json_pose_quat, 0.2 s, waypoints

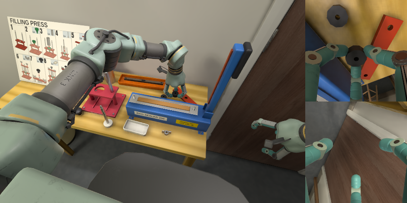R 453 -292 988, 40 13 -91, 91 2 41, 80, tips 0 -48 147, 42 24 147, -42 24 147. L 625 64 922, 7 -10 -99, 99 11 6, 28, tips 0 22 146, 19 -11 146, -19 -11 146. Base. Head 17 50. Camera 101 21 1476, 61 19 -77, 29 -96 0
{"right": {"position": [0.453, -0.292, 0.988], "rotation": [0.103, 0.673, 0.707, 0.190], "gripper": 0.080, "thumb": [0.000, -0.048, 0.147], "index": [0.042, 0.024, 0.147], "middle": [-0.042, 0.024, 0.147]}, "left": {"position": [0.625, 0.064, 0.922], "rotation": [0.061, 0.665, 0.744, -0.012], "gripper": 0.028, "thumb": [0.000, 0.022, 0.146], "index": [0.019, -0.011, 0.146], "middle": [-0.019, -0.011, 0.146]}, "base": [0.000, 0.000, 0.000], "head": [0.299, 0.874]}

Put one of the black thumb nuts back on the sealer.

{"right": {"thumb": [0.000, -0.049, 0.147], "middle": [-0.042, 0.023, 0.147]}, "left": {"position": [0.615, 0.056, 0.950], "rotation": [0.059, 0.712, 0.699, -0.016], "gripper": 0.013, "thumb": [0.000, 0.014, 0.143], "index": [0.009, -0.005, 0.141], "middle": [-0.010, -0.006, 0.142]}, "head": [0.297, 0.873]}
